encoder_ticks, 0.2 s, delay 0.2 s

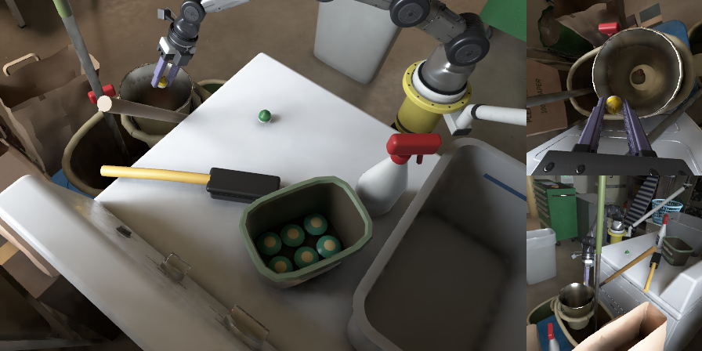R joints 11 62 7 47 12 39 -134, 715 -107 831, 45 5 -89, -80 -42 -42, 28. Camera 591 666 1637, -11 -49 -86, -99 13 5
2174,2754,2125,2585,2185,2491,518,28

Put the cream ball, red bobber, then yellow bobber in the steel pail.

2178,2807,2129,2544,2210,2444,499,0
